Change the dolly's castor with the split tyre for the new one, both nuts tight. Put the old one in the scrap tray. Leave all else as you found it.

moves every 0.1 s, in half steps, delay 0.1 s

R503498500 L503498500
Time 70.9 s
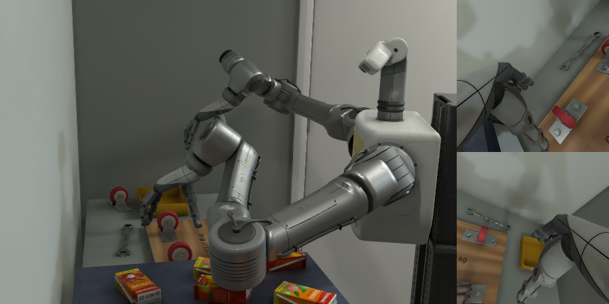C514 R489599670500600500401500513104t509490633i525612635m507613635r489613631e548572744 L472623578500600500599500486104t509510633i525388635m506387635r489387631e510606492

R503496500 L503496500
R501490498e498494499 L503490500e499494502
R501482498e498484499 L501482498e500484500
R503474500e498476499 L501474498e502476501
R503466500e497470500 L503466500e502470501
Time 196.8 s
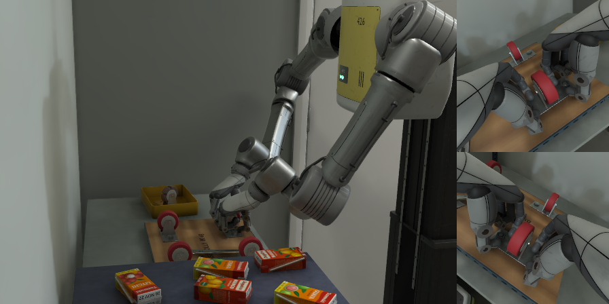C514 R504655658511596475408500460010t517532622i518569624m507547580r489543571e557555741 L508655642498596527600500506010t517468622i518431624m507453580r489456571e553595544

R501476498
R503466497
R503456500
R503450500e486458514
R503448500e484456513
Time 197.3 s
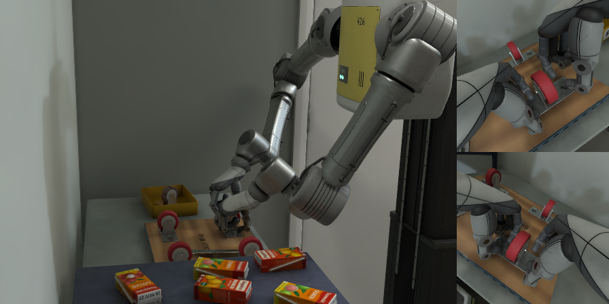C514 R504646658511596475408500460010t517532622i518569624m507547580r489543571e554547744 L508655642498596527600500506010t517468622i518431624m507453580r489456571e553595544

R501452498e487458513
R501464498e491470508
R503478497e496484505
R503488497e497490503
R501494498e497496500
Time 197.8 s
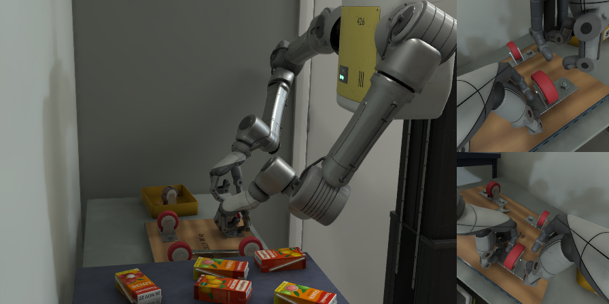C514 R504637658511596475408501460010t517532622i518569624m507547580r489543571e552540746 L508655642498596527600500506010t517468622i518431624m507453580r489456571e553595544

Re500500500
hold
Ri500501500
Rt499497504i500505504m499500504
Rt497486510i501519511m499505524
Rt494470512i503532512m498529547
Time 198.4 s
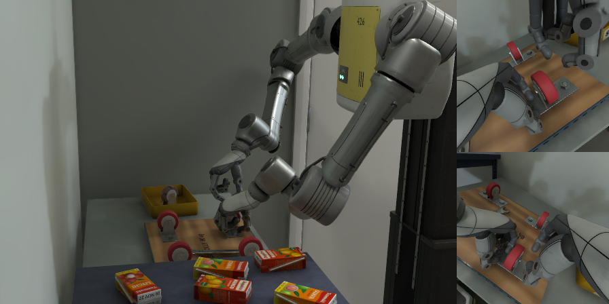C514 R504637658511596475408500460013t516530624i518572627m507547582r489543571e552540746 L508655642498596527600500506010t517468622i518431624m507453580r489456571e553595544

Rt494465507i506535506m499554548
Rt495471501i506521501m498553530
Ri505507499m503534509
Rt499494499i502503499m502517500
Ri501503499m502510500
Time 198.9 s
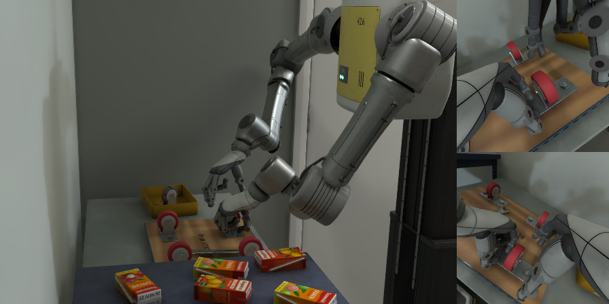C514 R504637658511596475408500460099t509491633i525609636m506604635r489543571e552540746 L508655642498596527600500506010t517468622i518431624m507453580r489456571e553595544

hold
Rt500501500i500497500m500496500
R503494497t501504501i500493501m500491500 L503492497
R502488491500496500500t501508500i500490500m500488500 L502486494
R502480478502488501500t502510500i500490500m500489500 L506480484
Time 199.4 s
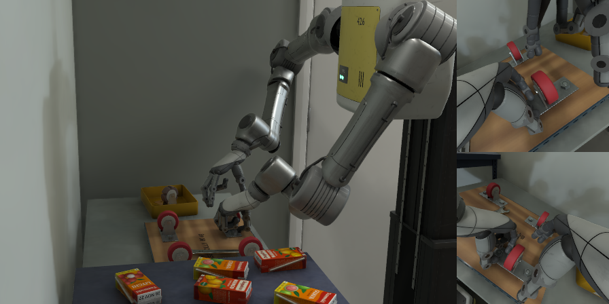C514 R504636658512596475409501460097t509493634i525606636m507605635r489543571e551539746 L508654642498596527600500506010t517468622i518431624m507453580r489456571e553595543

R499478463502480504500t502511500i500490500m500489500 L511476468497500500500
R498482449503470505500t502510500i500490500m500489500 L519470446493500499500e494496456
R497488438505464504500t502510500i500489500m500489500 L527468424488500498500e496494439
R495494431505460504500t502511500i500489500m500489500 L530466408486500499500e500494428
R497500428503458505500t502511500i500489500m500489500 L532464399486500499500e504492423
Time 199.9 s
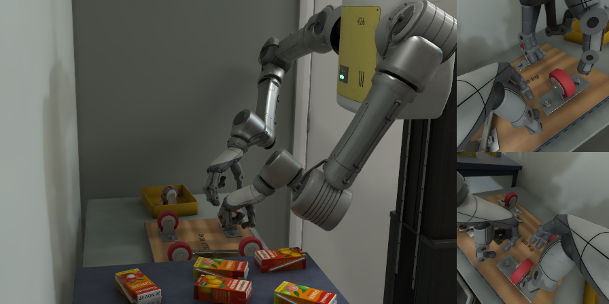C514 R503633646514597481422499438063t512509634i525589636m506587635r489543571e536538741 L512647628499598521600500506010t517468622i518431624m507453580r489456571e553594529

R499504429503458505500t502511500i500489500m500489500 L533462397484500500500e505488421
R498506431503458505500t502510500i500489500m500489500 L536460397484500500500e508484424
R498510431502458507500t501509501i500495500m500495500 L536462397484500497500e508482424
R499514429502460507500t501509501i500495500m500496500 L533464400484500497500e510480428
R499518429502460507500t499500500 L530468411486500499500e511480436
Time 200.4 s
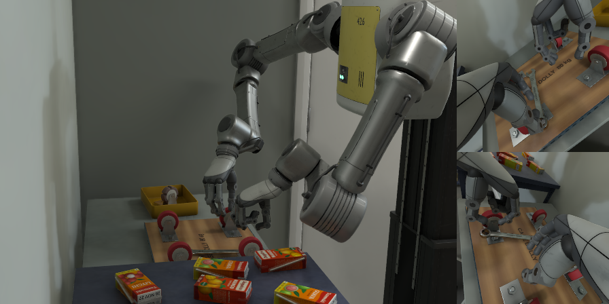C514 R502635627514598489452497412033t514525634i525575636m506573635r489543571e514540726 L521637600499600509600500506010t517468622i518431624m507453580r489456571e556590507

R498520431499460507500t500504499i500493499m500495499r500500498 L526472425487500500500e511480446
R498526431499460507500i500498500m500499500r500500501 L519482448490500500500e507486464
R500530438501462506500t501506499m500499499r500501500 L511490471
R500532450499470504500t500500501m500502500r500500501 L506496487
R499530463499480504500t500499500i500499500m500501500
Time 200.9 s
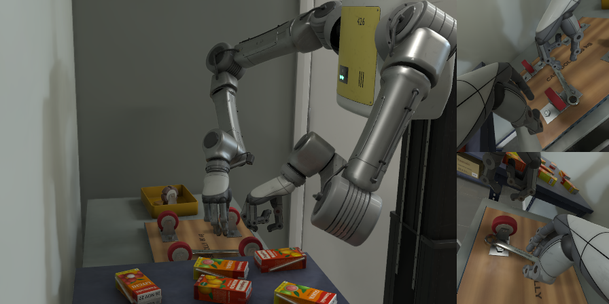C514 R501643609511599494487495401024t515530634i525571636m506570635r489544571e498543705 L525632585500600501600500506010t517468622i518431624m507453580r489456571e558587498

R501522480500488503500t500503499i500497499m500498500r500500499
R502512491t500501500i501500500m500500501r500499500
R503506497i500501500r500500501
R504500498500500500500r500500501
hold
